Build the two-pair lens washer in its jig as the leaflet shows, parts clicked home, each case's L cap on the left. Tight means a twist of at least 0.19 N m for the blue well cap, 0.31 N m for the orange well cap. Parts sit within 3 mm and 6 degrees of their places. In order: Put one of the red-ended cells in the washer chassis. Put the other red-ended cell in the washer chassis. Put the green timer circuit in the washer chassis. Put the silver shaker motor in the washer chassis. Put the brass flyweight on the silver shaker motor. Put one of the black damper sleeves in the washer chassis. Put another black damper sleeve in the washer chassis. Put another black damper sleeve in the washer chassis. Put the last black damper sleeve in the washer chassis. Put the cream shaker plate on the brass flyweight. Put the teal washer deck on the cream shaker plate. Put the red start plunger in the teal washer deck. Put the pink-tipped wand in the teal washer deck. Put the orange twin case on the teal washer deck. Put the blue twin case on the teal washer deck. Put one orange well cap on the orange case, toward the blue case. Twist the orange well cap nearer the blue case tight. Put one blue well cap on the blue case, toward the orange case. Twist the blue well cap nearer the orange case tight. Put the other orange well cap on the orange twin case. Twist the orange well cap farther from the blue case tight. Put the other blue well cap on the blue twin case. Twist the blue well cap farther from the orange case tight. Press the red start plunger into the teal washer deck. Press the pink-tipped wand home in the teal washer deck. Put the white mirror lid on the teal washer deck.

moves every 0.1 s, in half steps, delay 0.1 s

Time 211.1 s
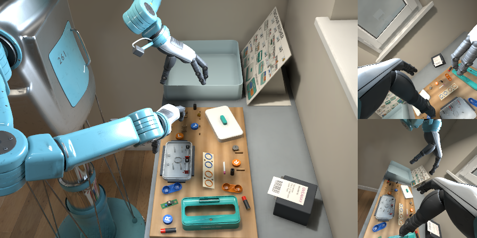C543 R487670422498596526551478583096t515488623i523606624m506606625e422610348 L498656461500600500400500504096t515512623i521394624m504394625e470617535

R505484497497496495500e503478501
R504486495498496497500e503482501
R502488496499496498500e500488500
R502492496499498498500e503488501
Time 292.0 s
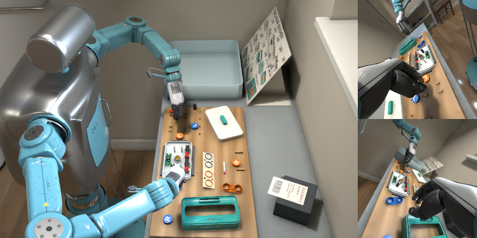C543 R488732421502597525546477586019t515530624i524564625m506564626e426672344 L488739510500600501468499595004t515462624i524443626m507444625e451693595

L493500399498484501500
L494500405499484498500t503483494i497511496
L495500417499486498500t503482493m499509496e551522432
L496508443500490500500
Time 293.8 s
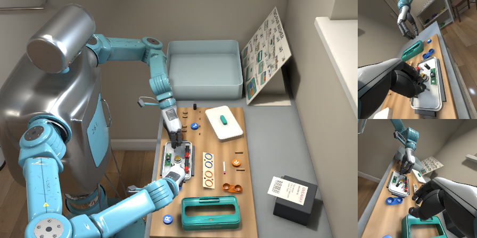C543 R488732421502597525546477586019t515530624i524564625m506564626e426672344 L486747483502600493454508589003t515462624i524443626m506445625e461706579

L500528500
L500516500
L500506500
hold
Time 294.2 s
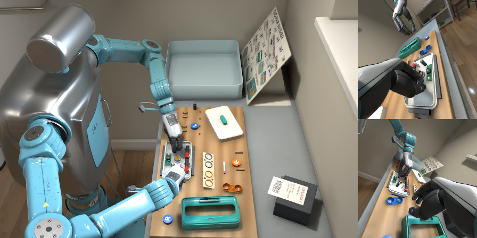C543 R488732421502597525546477586019t515530624i524564625m506564626e426672344 L486751483503600492455508589003t515462624i524443626m506445625e460708579

hold
Lt501491497i499506498m500504498
Lt500501500i500501500m500501500
Li500499500m500499500
Lt500501500i500498500m500498500
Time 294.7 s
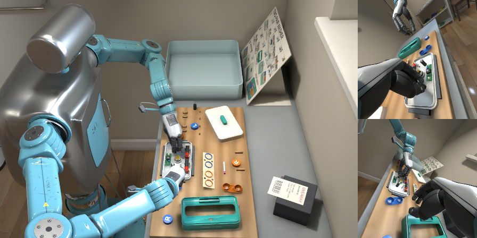C543 R488732421502597525546477586019t515530624i524564625m506564626e426672344 L486751483503600492455508589006t514464624i524442626m506444626e460708579

Lt500501500i500497500m500497500
Lt500502500i500497500m500497500
Lt501506500i499494500m500493500
Li499496500
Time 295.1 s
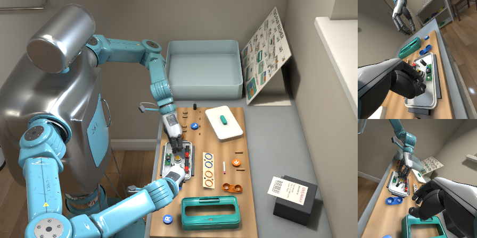C543 R488732421502597525546477586019t515530624i524564625m506564626e426672344 L486752483502600493454508589012t515466624i524438626m506440625e460708579

Li500498500m500496500
hold
L500494500
L500472500500498500500
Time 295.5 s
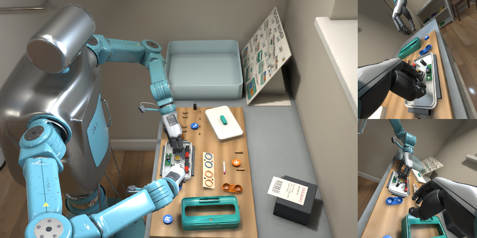C543 R488732421502597525546477586019t515530624i524564625m506564626e426672344 L486751483502600493455508589019t515470624i524436626m506436625e460707579

L504450509500496500500t500503500i500498500m500498500
L517450547501490502500
L531466585502480503500
L539480609504474502500
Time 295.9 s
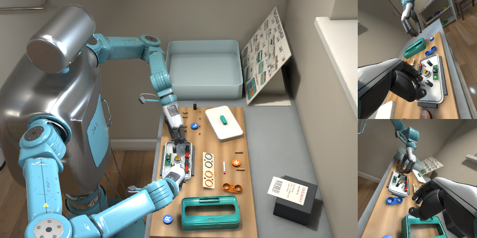C543 R488732421502597525546477586019t515530624i524564625m506564626e426672344 L489742492502600493447507585023t515473624i524434626m506434625e457701586

L541490615504474502500e443452569
L539492616504474502500
L540492618504472502500
L542492616504472502500
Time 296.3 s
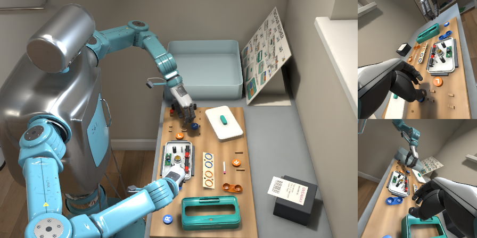C543 R488732421502597525546477586019t515530624i524564625m506564626e426672344 L498740517502600496431504572024t515473624i524434626m506434625e444691600

L541492615504472502500
L538494607504474502500
L533496593504478502500
L526496572503484501500
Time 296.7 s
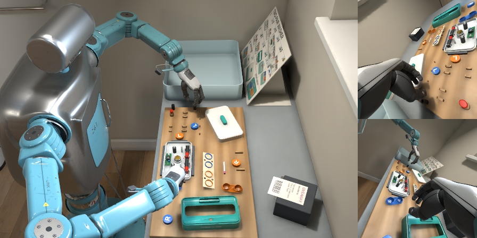C543 R488732421502597525546477586019t515530624i524564625m506564626e426672344 L506738540500600499419501558024t515473624i524434626m506434625e435685606

L518496548503488501500
L507498524
L503500508
hold
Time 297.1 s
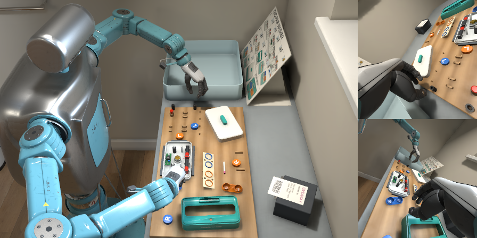C543 R488732421502597525546477586019t515530624i524564625m506564626e426672344 L508738547500600500416500554024t515473624i524434626m506434625e433684607

hold
hold
L497522492
L494544487
L495556489500502500500
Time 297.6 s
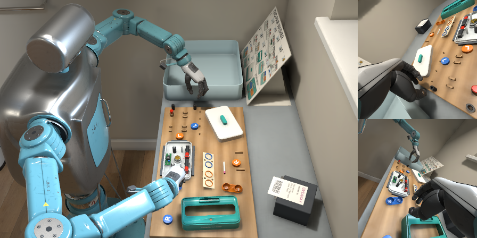C543 R488732421502597525546477586019t515530624i524564625m506564626e426672344 L508741546500600500416500554024t515473624i524434626m506434625e433686606

L498552494
L499540498
L500528500
L500514500
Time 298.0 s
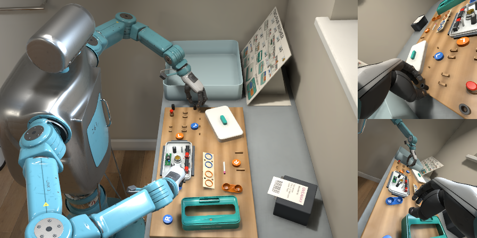C543 R488732421502597525546477586019t515530624i524564625m506564626e426672344 L507751545500600500416500555024t515473624i524434626m506434625e434689605

hold
hold
Lt500497500i500504500m500503500
Lt500495500i500507500m500505500
Lt500495500m500505500
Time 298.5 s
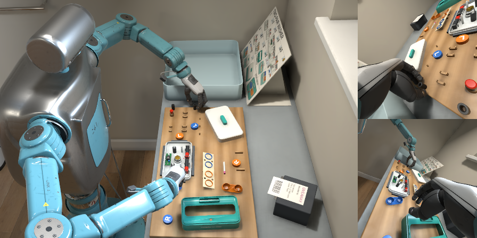C543 R488732421502597525546477586019t515530624i524564625m506564626e426672344 L507752545500600500416500555021t515472624i524436626m506435625e434689605

Lt500496500i500507499m500505500
Lt500496500i500507499m500505500
Lt500496500i500506500m500505500
Lt500501500i499501500m500505500
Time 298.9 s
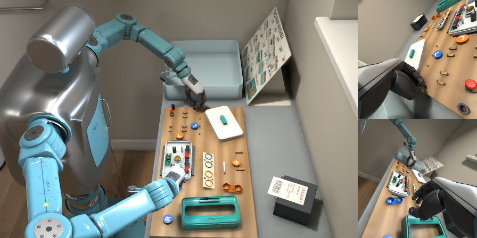C543 R488732421502597525546477586019t515530624i524564625m506564626e426672344 L507752545500600500416500555009t515467624i525444625m506442626e434689605

Lt500501500i499499500m500505500
Lm500506500
Lt501493499i499505499m500502499
Lt501488497i499507498m500502498
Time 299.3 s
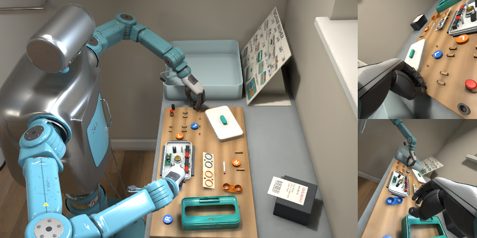C543 R488732421502597525546477586019t515530624i524564625m506564626e426672344 L507752545500600500416500555008t515468625i524443626m506447626e434689605

hold
Lt501488496i499507497m500503497
Lt501487496m499505497
Lt502487496i498508497
